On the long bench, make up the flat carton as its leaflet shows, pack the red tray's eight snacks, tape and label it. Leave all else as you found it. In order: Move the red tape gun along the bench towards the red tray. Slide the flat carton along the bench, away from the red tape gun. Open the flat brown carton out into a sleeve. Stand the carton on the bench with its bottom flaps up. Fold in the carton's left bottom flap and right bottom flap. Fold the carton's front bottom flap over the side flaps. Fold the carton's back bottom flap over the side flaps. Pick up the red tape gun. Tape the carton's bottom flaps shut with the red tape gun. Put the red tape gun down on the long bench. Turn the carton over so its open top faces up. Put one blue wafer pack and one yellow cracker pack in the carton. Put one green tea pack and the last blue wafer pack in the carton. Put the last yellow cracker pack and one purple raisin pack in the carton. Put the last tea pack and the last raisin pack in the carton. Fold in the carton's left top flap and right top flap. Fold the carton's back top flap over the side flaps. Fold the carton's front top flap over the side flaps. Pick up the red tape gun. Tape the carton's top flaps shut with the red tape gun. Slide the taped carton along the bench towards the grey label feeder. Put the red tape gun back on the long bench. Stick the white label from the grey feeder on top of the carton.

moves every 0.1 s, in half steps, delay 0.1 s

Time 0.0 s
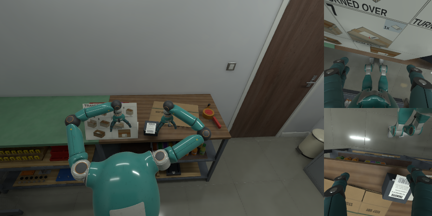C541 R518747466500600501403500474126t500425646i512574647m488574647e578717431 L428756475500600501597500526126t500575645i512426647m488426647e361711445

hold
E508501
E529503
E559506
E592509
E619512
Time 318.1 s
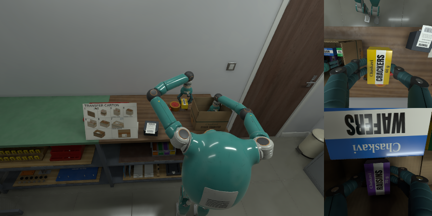C541 R631783542500600500400500493052t500464645i512534647m488534647e663712475 L554716512500600500400500497044t500532646i512471646m488471646e493673472

hold
R500496500m500501500
R500474500t500501501
R500446500t500502501 L504500502
R500422500 L522500509
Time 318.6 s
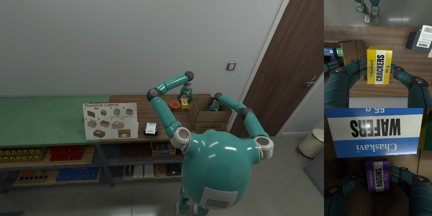C541 R631779542500600500400500493057t500461646i512535647m488535647e664711476 L554716513500600500400500497044t500532646i512471646m488471646e493673472

R500408500 L544500519
R500396500 L562500528502498501500
R499386497500498500500e499434497 L577500534503498499500
R498382495e493432496 L589500538
R495382493e487436495 L594500541503498499500
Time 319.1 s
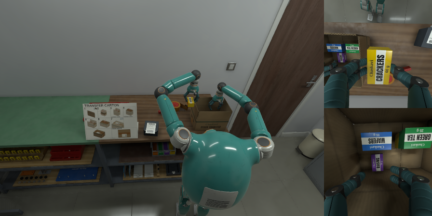C541 R631751542500600501400500492055t500463646i512535647m488535647e666697475 L569716520501600501400501496044t500532646i512471646m488471646e505673478

R490384490e482440495 L595502543
R495386488 L591500542503498499500
R517396482 L582498537504498497500
R546414477 L572498531
R579450474 L565500527503498499500
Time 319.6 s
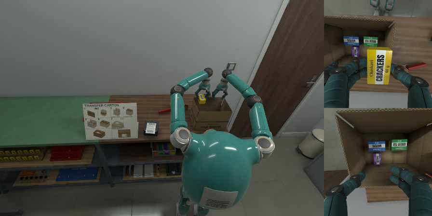C541 R632721538500600500400500493055t500463646i512535647m488535647e664681473 L594716531501600502400501494044t500532646i512471646m488471646e533674485

R604484474e592490472 L555500525
R614500472e595496466 L545500522
R609498474e584500465 L535498516
R596498476e570502467 L519498508
R585500480
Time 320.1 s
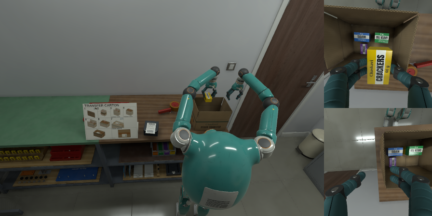C541 R661716530500600500400500493055t500463646i512535647m488535647e687677465 L606716536501600502400501493044t500532646i512471646m488471646e554675483

R575498483
R565498485
R554500488
R541500490
R521500495
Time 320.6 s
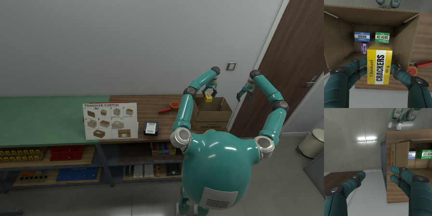C541 R679716526500600500400500493055t500463646i512535647m488535647e699678458 L607716536501600503400502493044t500532646i512471646m488471646e554676483

R507500499
hold
hold
L496520500497498501500
L490544502
L486564504497498501500e477526513
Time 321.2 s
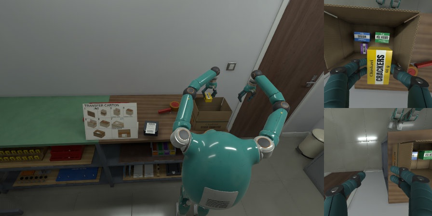C541 R681716526500600500400500493055t500463646i512535647m488535647e700679457 L606718536501600502400501493044t500532646i512471646m488471646e554677484

L485576508497498501500e480530512
L485586510e479540514
L486596513e481550515
L487598511e484550514
L491596509e488548510
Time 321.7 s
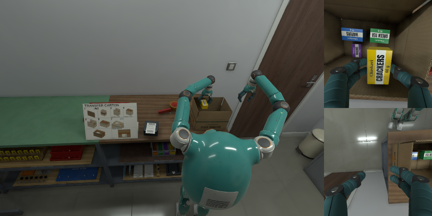C541 R681716526500600500400500493055t500463646i512535647m488535647e700679457 L602740539500600500400500491044t500532646i512471646m488471646e548687487

L494594503e494548508
L500588500e497548505
L500580500e501544503
L500572500e504538502
L500556500
